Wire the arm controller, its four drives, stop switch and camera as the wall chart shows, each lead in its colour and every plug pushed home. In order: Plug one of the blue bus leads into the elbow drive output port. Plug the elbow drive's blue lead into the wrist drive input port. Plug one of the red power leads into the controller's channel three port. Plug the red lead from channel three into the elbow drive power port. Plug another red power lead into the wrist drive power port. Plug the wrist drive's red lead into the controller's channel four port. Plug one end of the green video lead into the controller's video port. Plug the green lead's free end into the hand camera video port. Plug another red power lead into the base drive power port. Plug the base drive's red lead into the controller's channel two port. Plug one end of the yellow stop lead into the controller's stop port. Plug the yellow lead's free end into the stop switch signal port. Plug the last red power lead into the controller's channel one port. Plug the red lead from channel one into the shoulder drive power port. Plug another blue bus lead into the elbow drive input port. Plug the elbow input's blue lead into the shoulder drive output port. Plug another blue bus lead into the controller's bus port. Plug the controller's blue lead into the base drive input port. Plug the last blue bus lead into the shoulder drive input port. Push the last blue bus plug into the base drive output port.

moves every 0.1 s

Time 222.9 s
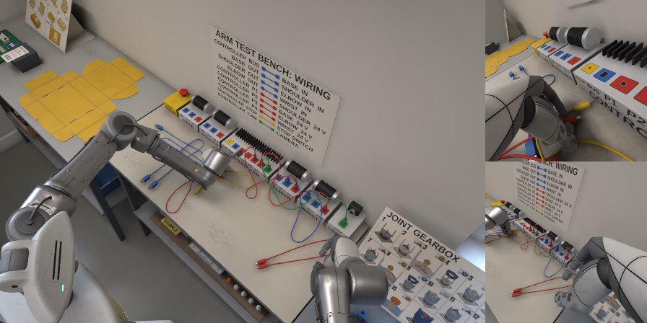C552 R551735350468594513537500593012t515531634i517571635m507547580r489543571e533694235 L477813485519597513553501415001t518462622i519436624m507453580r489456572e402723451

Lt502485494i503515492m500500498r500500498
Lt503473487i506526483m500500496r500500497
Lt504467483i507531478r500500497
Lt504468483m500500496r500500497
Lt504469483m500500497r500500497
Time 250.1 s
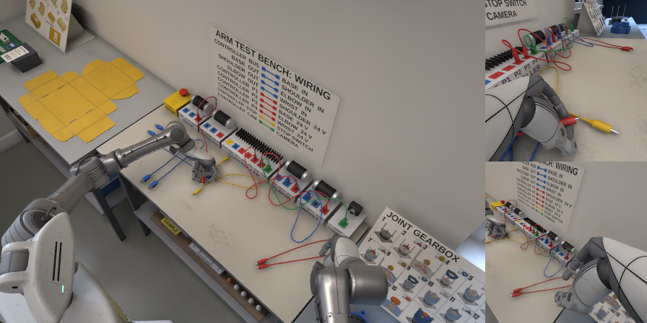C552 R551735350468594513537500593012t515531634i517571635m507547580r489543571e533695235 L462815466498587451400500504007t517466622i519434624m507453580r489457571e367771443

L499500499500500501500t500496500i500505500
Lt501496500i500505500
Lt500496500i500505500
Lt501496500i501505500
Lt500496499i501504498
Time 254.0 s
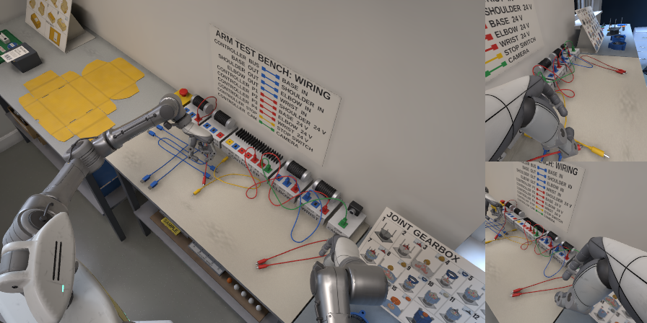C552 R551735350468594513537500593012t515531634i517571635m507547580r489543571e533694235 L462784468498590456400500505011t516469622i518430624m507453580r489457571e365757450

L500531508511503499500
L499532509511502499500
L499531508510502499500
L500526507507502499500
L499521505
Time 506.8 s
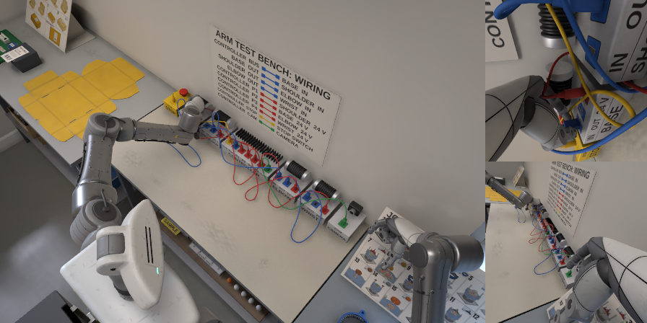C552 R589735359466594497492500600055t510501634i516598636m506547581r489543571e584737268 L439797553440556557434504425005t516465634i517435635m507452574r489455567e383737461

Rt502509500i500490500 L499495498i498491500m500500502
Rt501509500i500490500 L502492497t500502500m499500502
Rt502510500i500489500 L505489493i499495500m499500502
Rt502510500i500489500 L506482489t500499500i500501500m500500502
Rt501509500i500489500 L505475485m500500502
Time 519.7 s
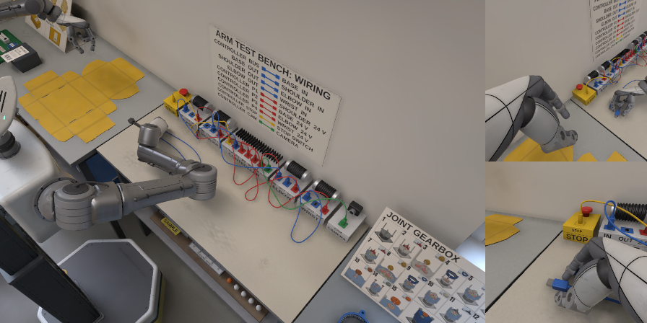C552 R399812531450581532557503582011t515531634i517570635m507547580r489543572e466757426 L345735572515594469409500458012t515469634i516429635m507453580r489457571e242691528

Rt501504500i500496500
hold
Rt500504500i500496500
Ri500495500
R500500498499500501500t500503500
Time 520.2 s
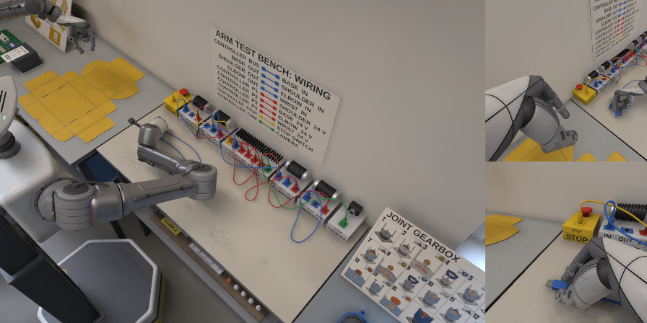C552 R399812531450581532557502582005t516535634i517566636m507547580r489543572e466758426 L345735572515594469409500458012t515469634i516429635m507453580r489457571e242691528

Rt500505499i501494498
R500499498500500500500t502518494i503481493m500500497r500500497
R500493499t504531487i506470486
R501485499t504532486i506470485m500500496r500500497
R502477498499500499500t502523491i504478491m500500497r500500497
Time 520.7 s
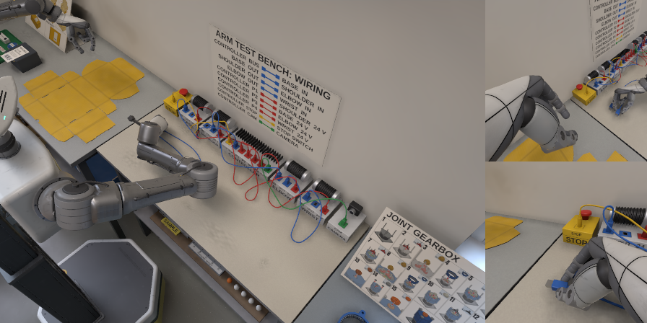C552 R400808531450581531557503582001t516537634i517563635m507547576r489543568e467755426 L345735572515594469409500458012t515469634i516429635m507453580r489457571e242691528

R503471498498500497500t501515495i502486495m500500497r500500497e506471509
R504466499495501492500t501516494i503484494m500500497r500500497e504455518
R507464500492501488500t502520493i504480492m500500497r500501497e500444524
R509466499490501485500t502524491i504477490m500500497r500501497e495440526
R511470498489501484500t503527489i504474488m500500497r500501497
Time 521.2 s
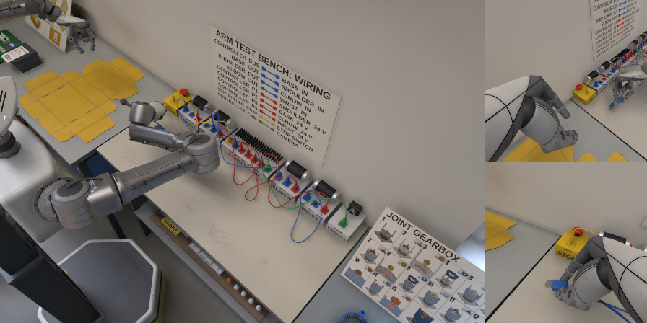C552 R404791531467592521559502581002t516537634i517563635m507548571r489544563e468732435 L345735572515594469409500458012t515469634i516429635m507453580r489457571e241691528

R513473499489501485500t503530486i505470485m500500497
R516476499489502485500t504533484i507468483m500500497r500501498
R517480498489502484500t504533485m500501498
R518484498488501484500t504532485r500502499e483462516
R519487499488501485500t504532485e482467515
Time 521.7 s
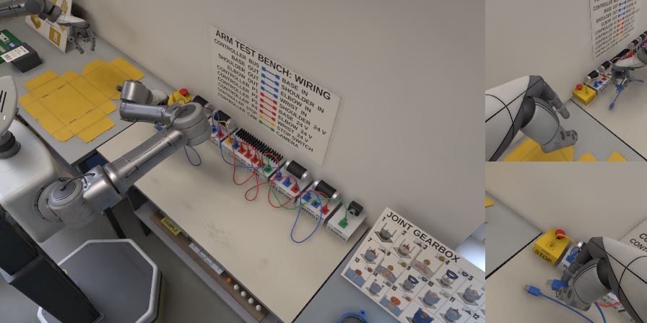C552 R414781530494600502562502579002t516538634i517563635m507549568r489546560e462708444 L345735572515594469409500458012t515469634i516429635m507453580r489457571e242691528

R520489499489501485500t504533484
R520491498489501485500t504532485
R520493498489502485500t504532485
R521495498489502485500t504532485
R521498498488501485500t504532485
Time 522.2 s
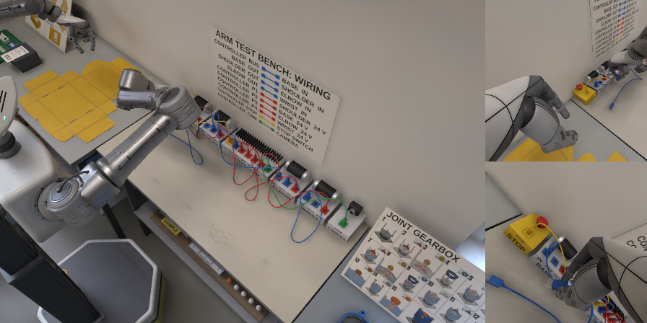C552 R425777528518597483564502577002t517538633i517563635m507549568r489547560e453698450 L345735572515594469409500458012t515469634i516429635m507453580r489457571e242691528

R522498499488501485500t504532485e480492515
R523500499489501485500t503532485e480495515
R523501498489501485500t503532485
R524502498489501485500t503532485
R525504499489501486500t503532485
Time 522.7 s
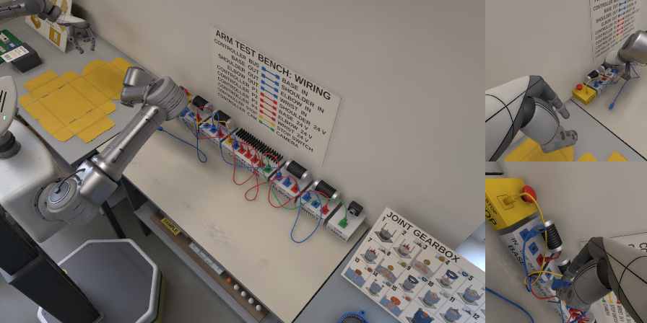C552 R441777527544580460566501575002t517538633i517563635m507549568r489547560e444696457 L345735572515594469409500458012t515469634i516429635m507453580r489457571e242691528

R526508500489501486500t503532485
R527513501488501486500t503532485
R526518502489501486500t503532485
R522521503492501489500t503532485
R517522504495500493500t503532485e487526511
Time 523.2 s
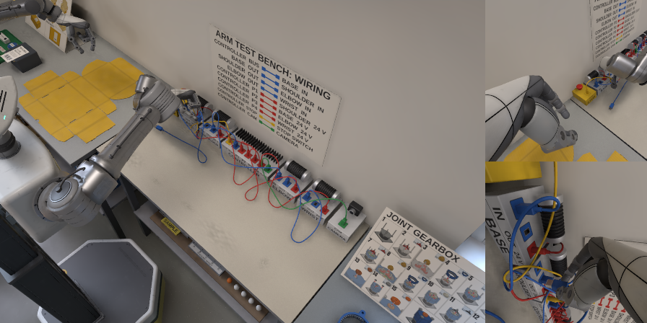C552 R454784528558560445569501573002t517538633i517563635m507549568r489547560e436706465 L345735572515594469409500458012t515469634i516429635m507453580r489457571e241691528

R511519503t503532485e491519507
R506515502t503532485
R503508500t503532485
Rt502525489i505474488m500500499r500500499
Rt501517494i504482493m500501498
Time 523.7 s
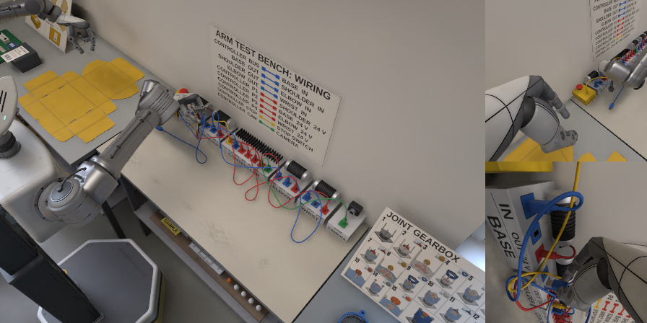C552 R457791529560558444568500573002t516537633i517563635m507549568r489547560e434712467 L345735572515594469409500458012t515469634i516429635m507453580r489457571e241691528

Rt500514495i502485494m500500499
Rt500514495
Rt500514495i501485494
Rt501515496
Rt501515496m500500501r500500501
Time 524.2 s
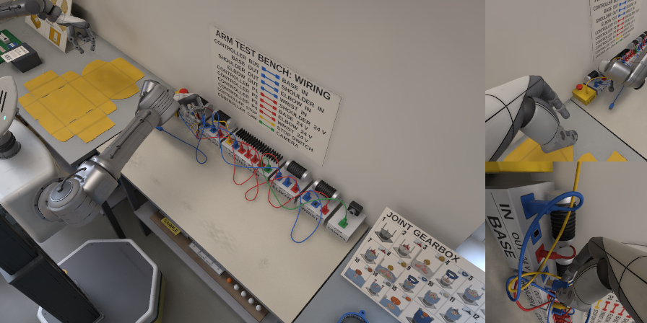C552 R457791529560558444568500573003t516536634i517563635m507549567r489547559e434712467 L345735572515594469409500458012t515469634i516429635m507453580r489457571e241691528

R500502499t501515495
R501505500501500499500t501515495
R503504502t501515495
R505502503502500498500t502516495i503484495
R505501504502500498500t502516495
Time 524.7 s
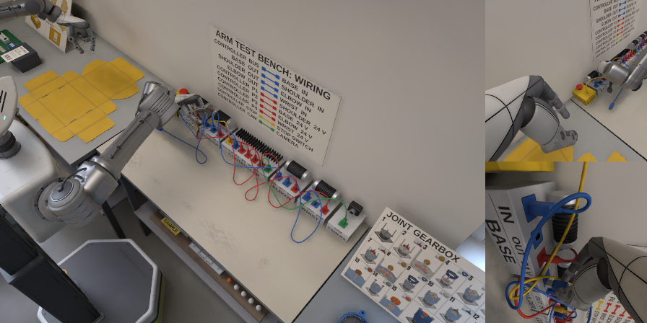C552 R459793531561557445568497573003t516537634i517564635m507549568r489547560e433714467 L345735572515594469409500458012t515469634i516429635m507453580r489457571e241691528

R505500504502500498500t502516495i503484494
R505499504t501516495i502483494
R505499503501499499500t501516495
R502498500t501517495
R499498497t502517495
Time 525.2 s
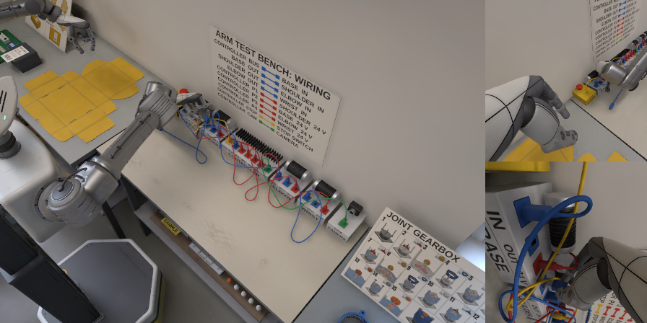C552 R461793533562557447568495573003t516537634i517563636m507549568r489547560e432716468 L345735572515594469409500458012t515469634i516429635m507453580r489457571e241691528

R498498496t502517495
Rt502517494
Rt502517494
Rt502517494
R500499499t501517494i503482493
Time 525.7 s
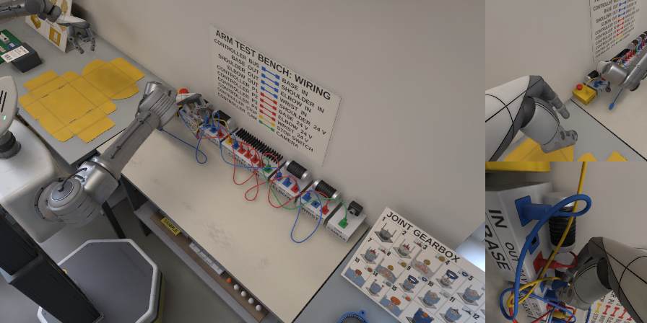C552 R461793533563557447568495574002t516537634i517564636m507549568r489547560e433716467 L345735572515594469409500458012t515469634i516429635m507453580r489457571e241691528

R500499499500500502500t501517494
R500499499499500504500t501517494
R500501499t502517495
R500503498t502517495
R500504498t502517494
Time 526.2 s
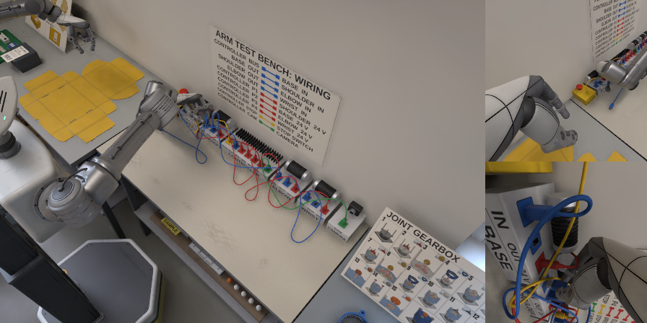C552 R461794533560559446568498574003t516537634i517563635m507549568r489547560e433716467 L345735572515594469409500458012t515469634i516429635m507453580r489457571e241691528

R500504499t502517494
Rt502518494
Rt502521493i504479492
Rt503525491i505476490
Rt503528489i505472488
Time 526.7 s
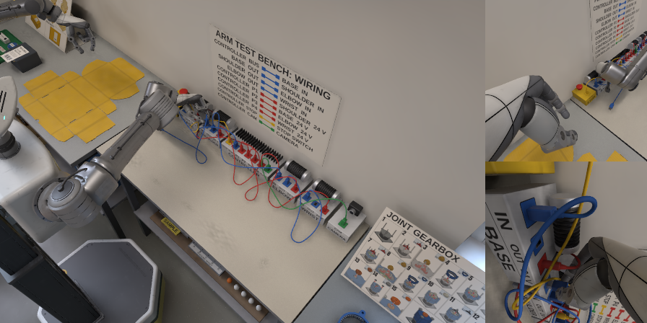C552 R460795533561559446568498574002t516537634i517563635m507549568r489547560e433717467 L345735572515594469409500458012t515469634i516429635m507453580r489457571e242691528

Rt504532486i507468485
R500501498t504536483i507465482
R501504498t504536483i507465481
R501505497t504536483
R501505497t504536483
Rt504536483i507464481
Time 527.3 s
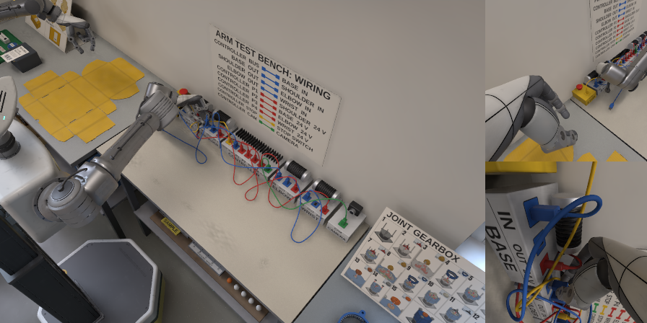C552 R461796533561559446568497574002t516538634i517563636m507549568r489547560e433718467 L344735572515594469409500458012t515469634i516429635m507453580r489457571e242691528

Rt504536483
R501504498t504536483
R501506497t504536483
R501508497t504537483
R502509497t504536483
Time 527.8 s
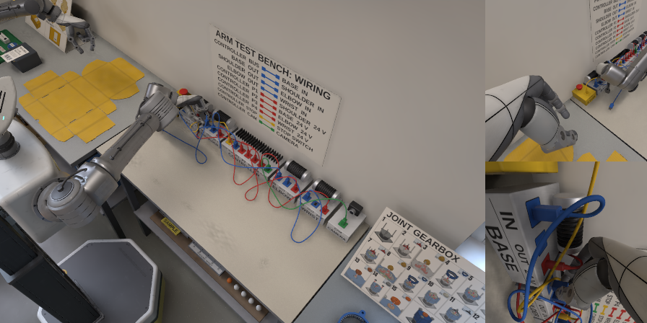C552 R461796533561559446568497574002t516538634i517563636m507549568r489547560e433719467 L344735572515594469409500458012t515469634i516429635m507453580r489457571e242691528

R502510497t504536483
Rt504537483
Rt504537483
R502507497500499501500t504537483
Rt504537483
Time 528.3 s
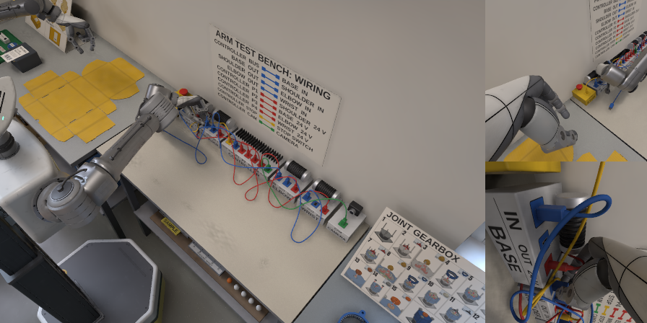C552 R461797533561559447567497574002t516537634i517562636m507549568r489547560e433720467 L344735572515594469409500458012t515469634i516429635m507453580r489457571e242691529

Rt504537483
Rt504537483
R501505497t504536484i507466482
R500502498t502524491i504477490m500499503r500498503
R500500499t500505498i501496498m500499505r500497507
R499499498t499494500i497507499m500498509r500500507e498498502
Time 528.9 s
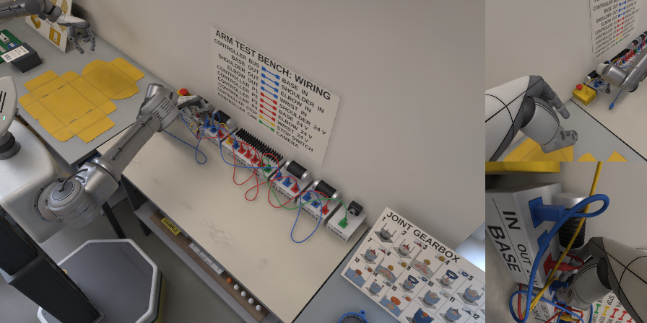C552 R461797533561559447567498574003t516536634i520564636m507547572r489544565e433719467 L345735572515594469409500458012t515469634i516429635m507453580r489457571e242691529

Rt499493500i494508499m500498509r500498507e497497502
R499496498t499493500i497508500m500500503r500499505
R497493498t500497500i498505500m499500502
R494489501i499501500m499501502
R491484504t500501500i500499500
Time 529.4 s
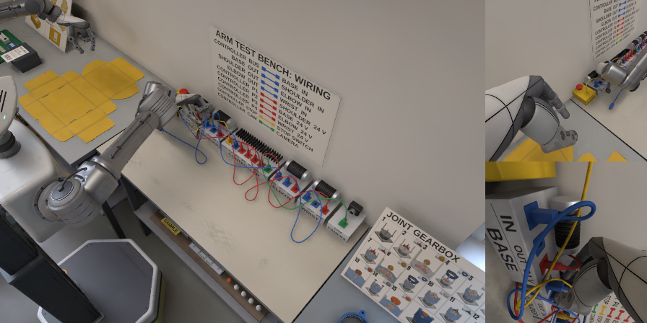C552 R459794534561559447567498574013t515530634i516572635m507547579r489544571e432716468 L345735572515594469409500458012t515469634i516429635m507453580r489457571e241690528

R486477503
R484473499502499501500i500498500
R486470494506499505500
R488472489508499510500i500499500e518469486
R488477488510499513500e522472482
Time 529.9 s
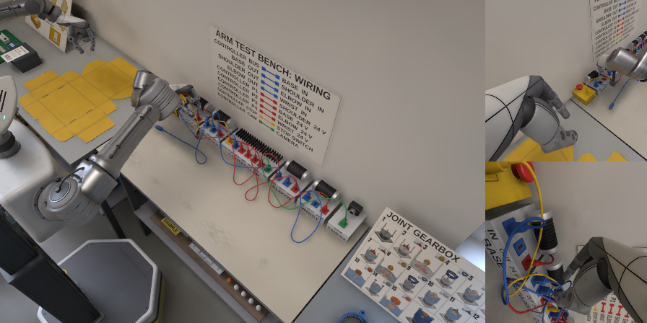C552 R451780532556570455565497576012t515530634i516571635m506547580r489544572e436703464 L345735572515594469409500458012t515469634i516429635m507453580r489457571e241691528

R486483489511498514500e524479480
R484490492512498515500e523487481
R483495494512499516500
R484498495511499516500
R485501496511498515500
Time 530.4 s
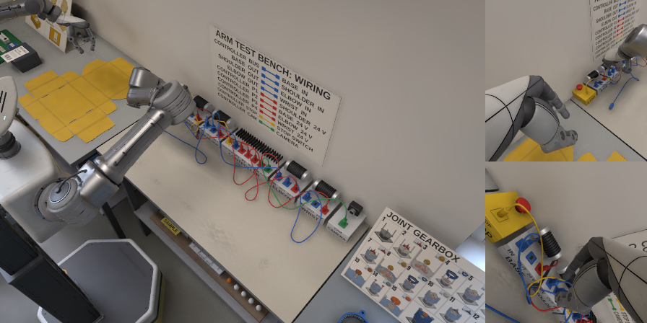C552 R441777530535590474563498577012t515530634i516571635m506547580r489544572e449696453 L345735572515594469409500458012t515469634i516429635m507453580r489457571e241691528

R486503496511498515500
R486504496511498516500
R487504497512498516500
R488505497512498516500e521514481
R488507497511498516500
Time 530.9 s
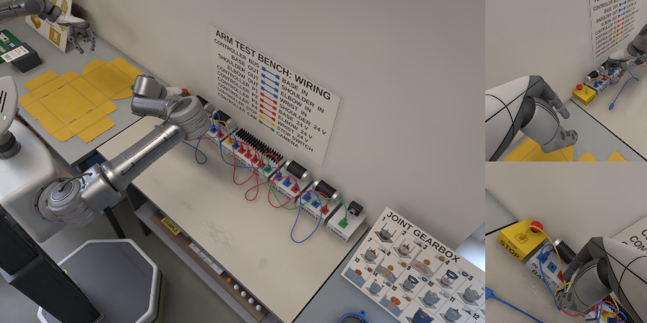C552 R432780530508600496560498580012t515530634i516571635m506547580r489544572e461701442 L345735572515594469409500458012t515469634i516429635m507453580r489457571e241691528

R487508497511498516500
R488510497511498516500
R489510497511498516500
R490512497511498516500
R490515498511497516500
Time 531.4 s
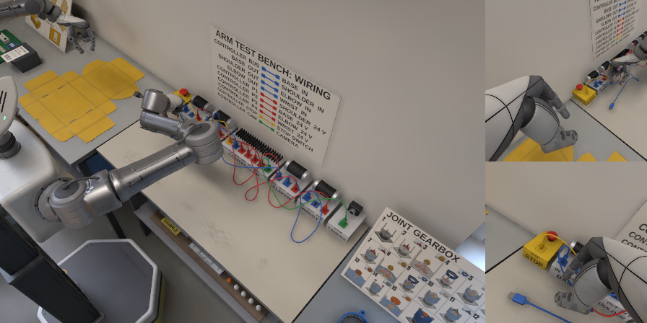C552 R424786530479597516558499582012t515530634i516571635m506547580r489544572e471715432 L345735572515594469409500458012t515469634i516429635m507453580r489457571e241691528

R490517498511497516500e512539479
R491520497511498517500
R493523497510498517500
R495525497509498515500
R497525498507499510500
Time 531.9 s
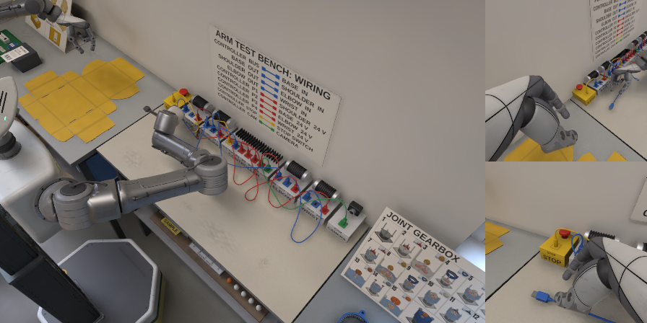C552 R419797531453583530554500584012t515530634i516571635m506547580r489544572e476739420 L345735572515594469409500458012t515469634i516429635m507453580r489457571e241691528

R498522498504500506500
R499512499
hold
hold
hold
R495503502
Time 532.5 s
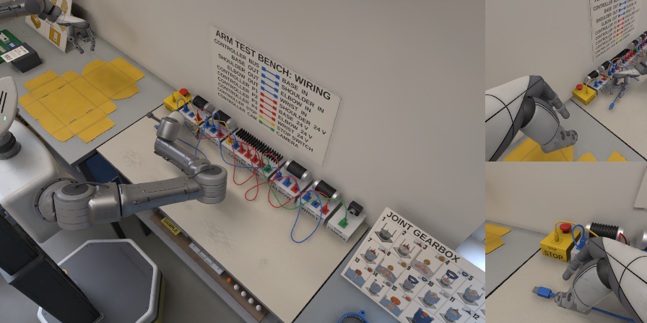C552 R419801531450581532554500584012t515530634i516571635m506547580r489544572e475747417 L344735572515594469409500458012t515469634i516429635m507453580r489457571e241691528

R488507506e492506512
R485511508499501500500
R484513507
R487515505500501501500
R491513504
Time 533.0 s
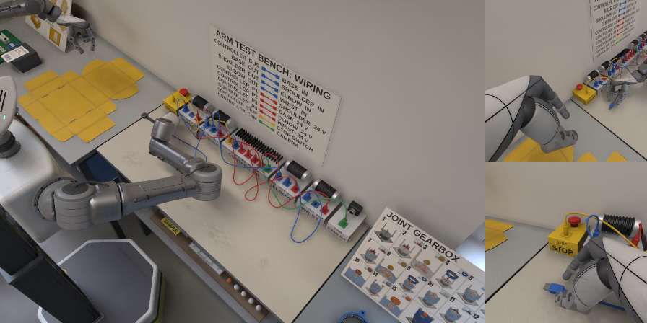C552 R411808535450581532555502583012t515530634i516571635m506547580r489544572e470753423 L344735572515594469409500458012t515469634i516429635m507453580r489457571e241690528

R496510502
R498508499
R499504499
hold
hold
Rt500501500i500499500
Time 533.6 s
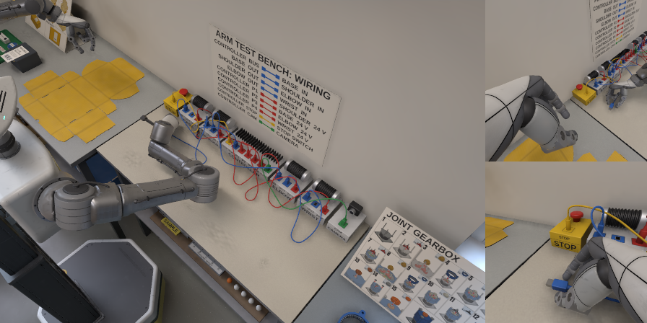C552 R410812536450580532555501583012t515530634i516571635m506547580r489544572e468757424 L345735572515594469409500458012t515469634i516429635m507453580r489457571e242690528

R500500499499500500500t500504500i500495500
hold
Rt501504500i501495500
Rt501504500i501495500
Ri500495500
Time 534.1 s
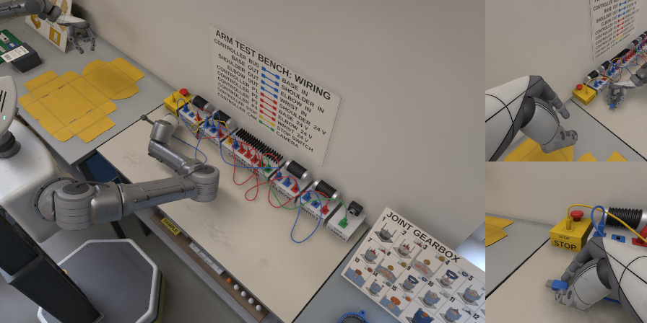C552 R410812536450581531555502583005t516535634i517565636m506547580r489544572e468756424 L345735572515594469409500458012t515469634i516429635m507453580r489457571e242690528

Rt500501500i499499500
R500499499t501512496i502487495m500500499r500500498
R500493499t503525490i505475489m500500496r500500497
R501485499t503530487i505471486r500500497e504488503
R502477499500500499500t502522492i504479491m500500497r500500497e506480504
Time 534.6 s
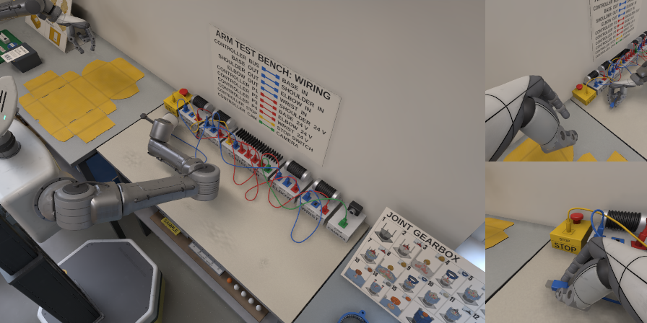C552 R410809536450581531555502583002t516537634i517563635m506547577r489544569e469754424 L345735572515594469409500458012t515469634i516429635m507453580r489457571e242691528

R501473499498501497500t501514495i503485494m500500497r500500497e505472509
R501472500495501492500t501516494i502483493m500500497r500500497
R502474501492501487500t501517494m500500497r500500497
R502476502490501485500t502521493i504481492m500500497r500501497
R503479502489501485500t502524491i504477490m500500497r500501497
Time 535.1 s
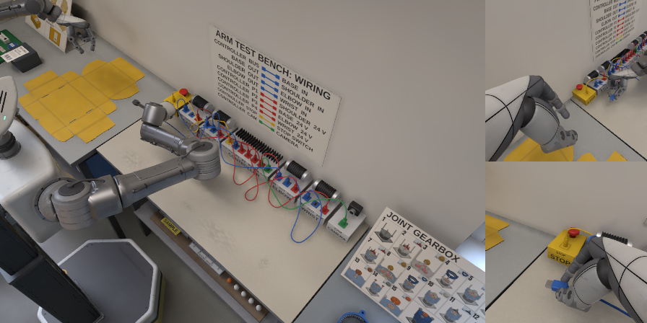C552 R412796536465591523557501582002t516536634i518563635m507548573r489544564e469734433 L345735572515594469409500458012t515469634i516429635m507453580r489457571e241691528

R504481502489502485500t502528489i504474488m500500497r500501497e484455529
R505482501489502484500t503530487i501471485m500500497r500501498e482458527
R505483502489501484500t504533484i501468482m500501497e480463525
R506485503489501485500t504533485i505468483r500501499e477467524
R508487503489502485500t504533485
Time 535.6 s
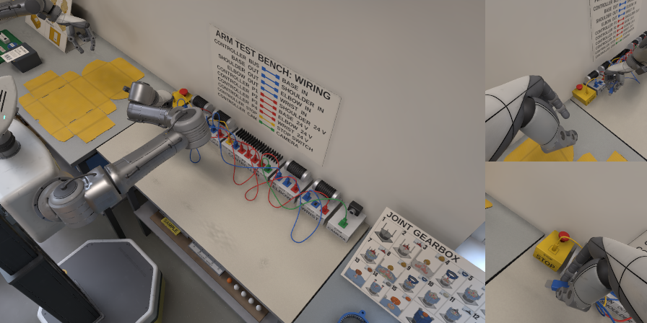C552 R416787537492600504560501580002t516537634i517562635m507549568r489546561e460713447 L345735572515594469409500458012t515469634i516429635m507453580r489457571e242691528

R509489503489502485500t504533485
R510489504489502485500t504533484
R510492504489501485500t504533484
R511495504489501485500t504533484
R512496504489502485500t504533485
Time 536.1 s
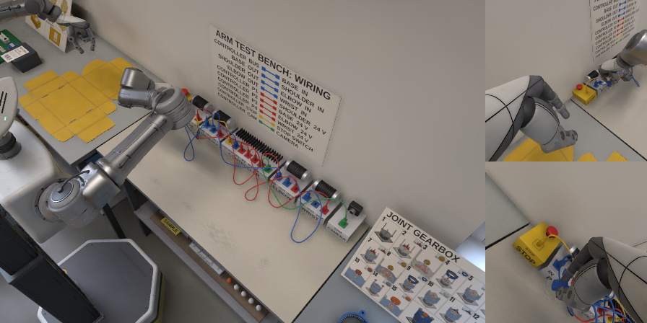C552 R423783539519597483563501578002t516537633i517563635m507549568r489546560e447704457 L345735572515594469409500458012t515469634i516429635m507453580r489457571e242691528

R512497504489502485500t504533485e470495520
R512498504489501486500t504533485e470497519
R513499504489501486500t504533485
R514499505489501485500t504533485
R514500505489501486500t504533485
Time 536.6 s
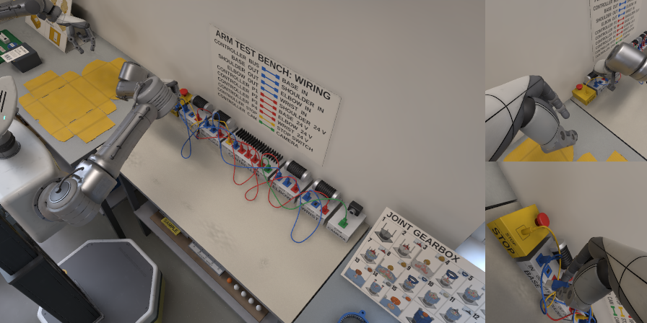C552 R430782541540584464565501576002t516537633i517562635m507549568r489546560e432703467 L344735572515594469409500458012t515469634i516429635m507453580r489457571e242691528

R515502505489502486500t504533485
R515506507489502486500t504533485
R514511509489501486500t504533485
R512516510492500489500t504533485e471546511 Le502501502
R510518511495500492500t504533485e475551505
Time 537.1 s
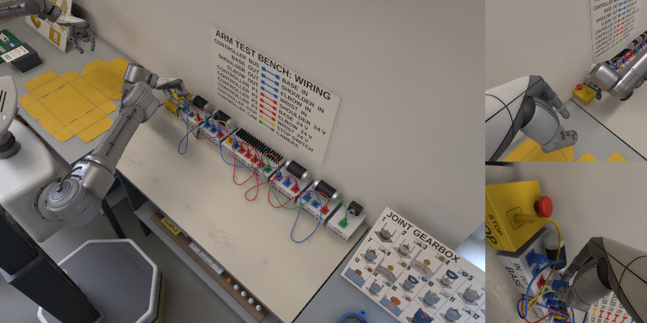C552 R439785545557562446568501573002t516537633i517562635m507549568r489546560e416719474 L345735572515594469409500458012t515469634i516429635m507453580r489457571e242691528

R509516508t504533485e481545504
R507511505500499498500t503533485e487532500
R505506501t503533485e493518500
Rt504535484i507466482
R500500498t503528489i505472488r500501500
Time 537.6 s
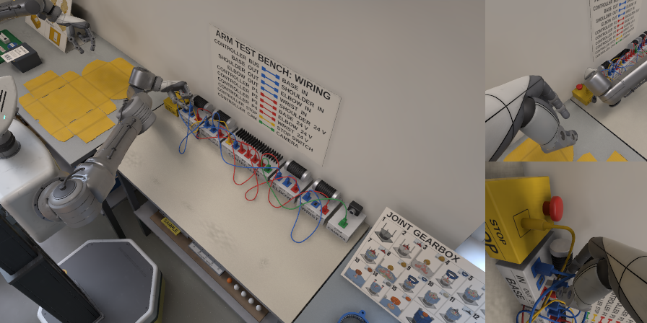C552 R443791549560558444568500573002t516537633i517562635m507549568r489546560e411731475 L345735572515594469409500458012t515469634i516429635m507453580r489457571e241690528

R500499498500499500500t502520493i504480492m500500499r500501499
Rt501516495i502483494
Rt502517495
Rt502517495
Rt502518495i503482494m500500501r500500501
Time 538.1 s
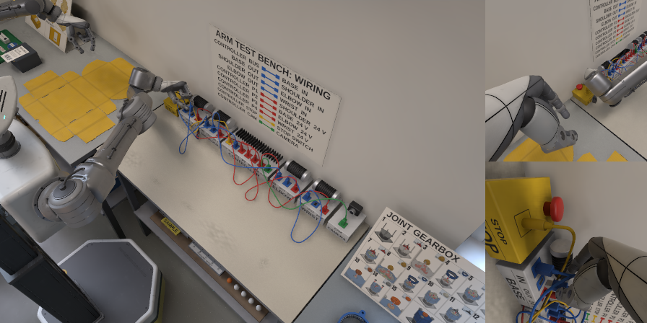C552 R443791549560557445568500574003t516536634i517563636m507549567r489547559e411731475 L345735572515594469409500458012t515469634i516429635m507453580r489457571e242691528

R500499497t502518494
Rt502518494
R500499497t502518494i503482493
Rt501518494
Rt501517494
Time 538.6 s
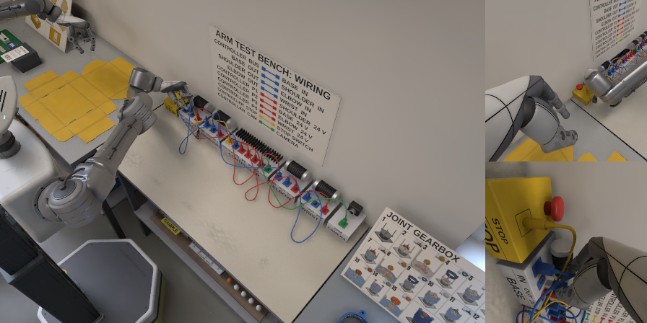C552 R443791549560557445568500574003t516536634i517563636m507549568r489547560e412731475 L345735572515594469409500458012t515469634i516429635m507453580r489457571e242691528

Rt502518494
Rt502518494
Rt502518494
Rt502518494
Rt502518494
Rt502518494
Rt502518494
Rt502518494
Rt502518494
Rt502518494
Rt502518494
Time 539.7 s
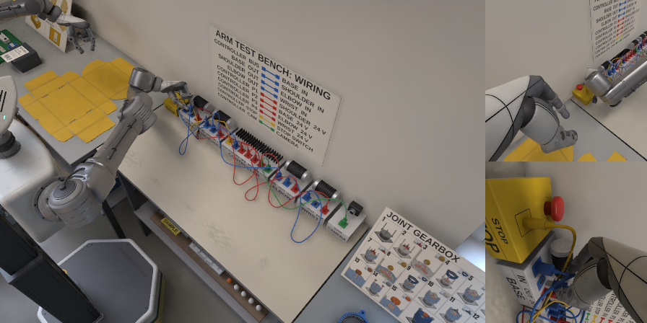C552 R443791549560557445568500574003t516536634i517563636m507549568r489547560e412731475 L345735572515594469409500458012t515469634i516429635m507453580r489457571e242691528

R500500498t502518494
R500502498502499498500t502518494
R499504498t502518494e499511497
R500505498502499499500t502518494i503482493e498515499
R501505498t502518494e496514500
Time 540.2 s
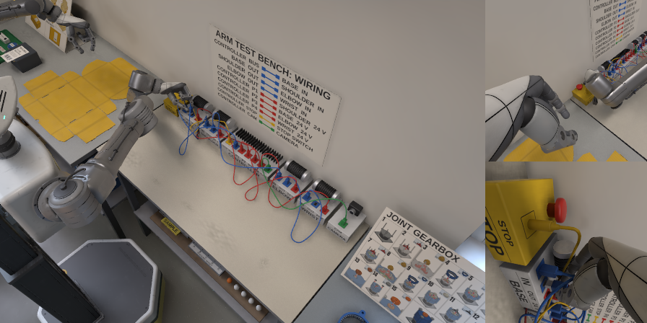C552 R443793549562558447567497574003t516536634i517563636m507549567r489547560e412734474 L345735572515594469409500458012t515469634i516429635m507453580r489457571e242690528

R501505497t502518494
R500504497t502522492i504478491
Rt503526490i505475489
Rt503529488i505472487
Rt504532486i506469484
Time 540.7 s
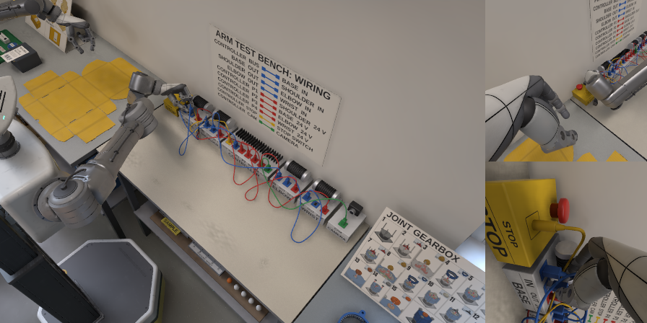C552 R443794549562558447567496574003t516537634i517562636m507549567r489547560e412736474 L344735572515594469409500458012t515469634i516429635m507453580r489457571e242691528

Rt504535484i507466482
Rt505536483i507464481
R500503497t505536483
R500505497t504537483
R501506497t505537483
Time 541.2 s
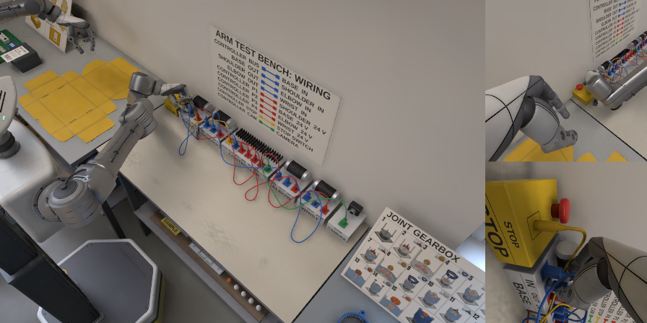C552 R443795549562558447567496574002t516537634i517562636m507549567r489547560e412737474 L344735572515594469409500458012t515469634i516429635m507453580r489457571e242691528

Rt505537483
R501504496t505537483
R501505496t505537483
R502506497t505537483
R502507497t505537482i508463480
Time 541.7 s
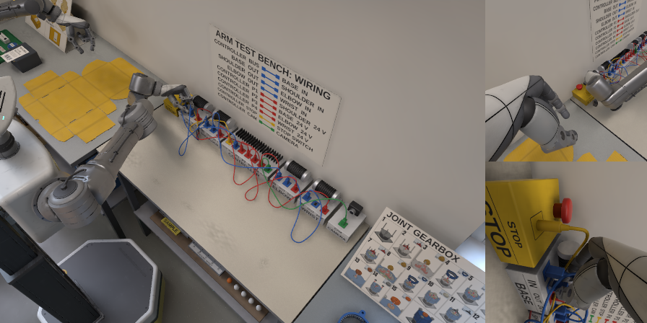C552 R443796549562558447567496574002t516537634i517562636m507549566r489547560e411737474 L344735572515594469409500458012t515469634i516429635m507453580r489457571e242691528

R502508496t505537482
R502510496t505537483
R502511496t505537483
Rt505537483
R503510496t505537483
